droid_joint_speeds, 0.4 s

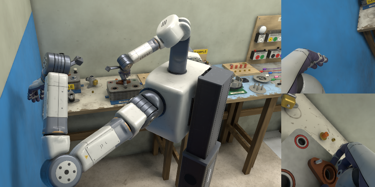R joints 105 45 -120 112 60 -87 108, 536 -272 78, -11 -12 -99, 77 -64 0, 25, tips 17 19 106, 16 74 107, 7 45 63, -10 43 56, -22 42 51. L joints 24 81 27 127 93 -106 32, 366 389 339, 0 0 -100, -100 4 0, 96, tips 15 12 123, 21 -106 124, 4 -106 125, -13 -107 122, -28 -104 102. Torso joints 654. Base. Camera -361 863 879, 48 -71 -52, -82 -58 3

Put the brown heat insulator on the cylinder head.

[0.00, 0.00, 0.00, 0.00, 0.00, 0.00, 0.01, 0.77, -0.001, -0.020, 0.005, -0.002, 0.016, 0.005, 0.000, 0.000, 0.000, 0.000, 0.000, 0.000, 0.000, 0.000, 0.000, 0.00, 0.00, 0.00, 0.00, 0.00, 0.00, 0.00, 0.00, 0.000, 0.000, 0.000, 0.000, 0.000, 0.000, 0.000, 0.000, 0.000, 0.000, 0.000, 0.000, 0.000, 0.000, 0.000, 0.000, 0.000, 0.000, 0.000]
